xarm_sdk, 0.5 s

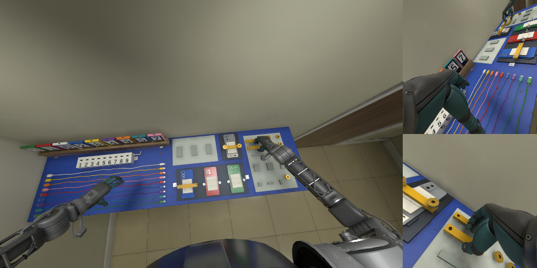R 398 -402 32, -1 1 -100, 100 -4 -1, 31, tips 15 24 124, 24 70 125, 6 70 125, -10 41 66. L 252 414 155, 0 0 -100, -82 57 0, 96, tips 15 12 123, 21 -106 124, 4 -106 125, -13 -107 122. Base. Head -9 69. Camera 215 -8 864, 36 -5 -93, -15 -99 0
right.set_servo_cartesian([398.0, -401.6, 32.3, -179.6, -0.5, 87.8])
right.set_gripper_position(272)
right.move_thumb(14.6, 23.9, 124.5)
right.move_index(24.0, 69.5, 125.4)
right.move_middle(6.3, 69.6, 125.2)
right.move_ring(-9.8, 40.5, 65.6)
left.set_servo_cartesian([252.1, 414.1, 155.4, 179.9, -0.3, -124.6])
left.set_gripper_position(850)
left.move_thumb(15.0, 12.0, 123.1)
left.move_index(21.1, -105.7, 124.2)
left.move_middle(4.0, -106.2, 125.3)
left.move_ring(-12.5, -106.9, 121.5)
base.move(0.0, 0.0, 0.0)
head.move(-8.6, 68.7)

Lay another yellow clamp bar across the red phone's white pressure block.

right.set_servo_cartesian([398.5, -401.2, 16.3, -179.7, -0.4, 87.9])
right.set_gripper_position(271)
right.move_thumb(14.7, 23.8, 124.5)
right.move_index(24.0, 69.0, 125.4)
right.move_middle(6.2, 70.0, 125.4)
right.move_ring(-9.8, 40.3, 65.4)
left.set_servo_cartesian([252.1, 414.2, 155.4, 179.9, -0.3, -124.6])
base.move(-0.1, 0.0, 0.0)
head.move(-8.8, 68.7)
